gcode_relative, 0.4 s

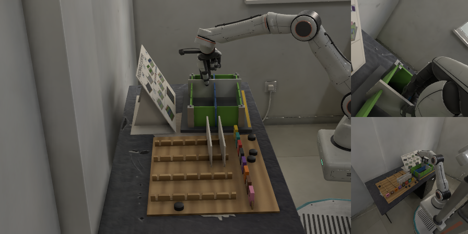R 681 -317 114, -8 -8 -99, 13 -99 7, 0, tips 21 54 176, 34 76 178, 7 75 178, -15 61 79, -31 59 72. Base. Camera 462 1778 941, 16 -89 -43, -99 -16 -3

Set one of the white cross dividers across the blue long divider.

G91 G1 X-0.3 Y-0.1 Z-12.8 A0.0 B0.0 C0.0 S0.4
